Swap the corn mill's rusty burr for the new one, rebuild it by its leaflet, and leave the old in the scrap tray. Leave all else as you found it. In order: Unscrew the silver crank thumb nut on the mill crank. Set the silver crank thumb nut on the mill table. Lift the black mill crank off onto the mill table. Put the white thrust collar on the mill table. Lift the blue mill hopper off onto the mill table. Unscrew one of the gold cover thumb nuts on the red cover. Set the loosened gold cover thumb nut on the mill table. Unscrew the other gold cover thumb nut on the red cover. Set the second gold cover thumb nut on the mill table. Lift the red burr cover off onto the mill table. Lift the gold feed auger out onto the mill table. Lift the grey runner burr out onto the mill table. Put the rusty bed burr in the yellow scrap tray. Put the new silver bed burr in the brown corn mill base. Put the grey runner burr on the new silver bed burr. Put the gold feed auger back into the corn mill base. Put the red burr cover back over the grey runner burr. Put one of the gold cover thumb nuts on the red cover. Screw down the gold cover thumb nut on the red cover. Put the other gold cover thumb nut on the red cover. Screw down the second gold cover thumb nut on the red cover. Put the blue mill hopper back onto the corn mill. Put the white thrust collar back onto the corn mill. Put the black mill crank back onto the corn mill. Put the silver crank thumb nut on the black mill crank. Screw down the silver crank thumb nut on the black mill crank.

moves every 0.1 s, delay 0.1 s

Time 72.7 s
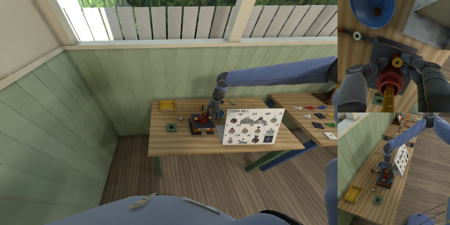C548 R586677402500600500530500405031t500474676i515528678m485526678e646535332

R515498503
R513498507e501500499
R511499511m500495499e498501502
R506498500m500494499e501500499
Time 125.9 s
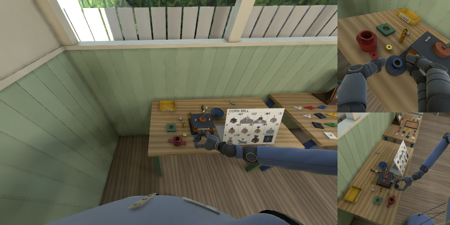C548 R553689356454562564570481569049t500470677i515541678m485541685e684583270

R499523498
R499517498
R499507499
hold
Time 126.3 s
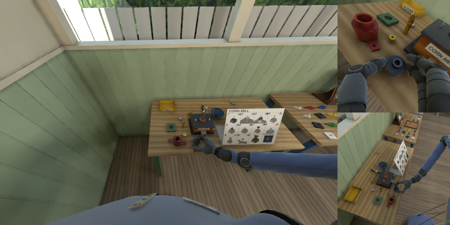C548 R552701356454562564570481569049t500470677i515541678m485541685e681589272

hold
R499498499t500499499m500488498
Rt500499500m500496500
R499497499i500501500m500501500
R499495499t500501500i500503500m500504500
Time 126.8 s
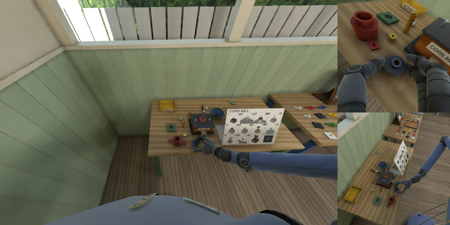C548 R553701356454562564570481569052t500466678i515541678m485539685e681590272

R500485500t500499500i500504500m500505499
R500474500t500497500i500505500m500505499
R499463500t500489499i500512500m500508495e509478493
R500456502i500509500m500505495e510474492
